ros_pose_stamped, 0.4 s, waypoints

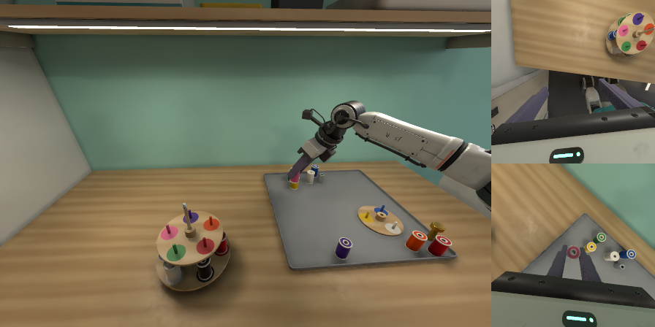R 611 -379 121, 44 16 -88, 36 -93 1, 30. L 370 269 297, 0 0 -100, 0 -100 0, 128. Base. Head -20 30. Camera 155 -31 472, 81 -29 -50, -34 -94 0
right_pose: {position: {x: 0.6109, y: -0.3793, z: 0.1207}, orientation: {x: -0.954, y: -0.179, z: -0.238, w: 0.041}}
right_gripper: {position: 0.0301}
left_pose: {position: {x: 0.3699, y: 0.2694, z: 0.2968}, orientation: {x: 1.000, y: 0.001, z: 0.000, w: 0.000}}
left_gripper: {position: 0.1280}
base: {forward: 0.0000, left: 0.0000, turn_left: 0.000}
head: {pan: -0.346, tilt: 0.523}

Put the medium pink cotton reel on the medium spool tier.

right_pose: {position: {x: 0.5841, y: -0.2370, z: 0.1746}, orientation: {x: -0.906, y: -0.348, z: -0.224, w: 0.087}}
right_gripper: {position: 0.0225}
head: {pan: -0.344, tilt: 0.524}
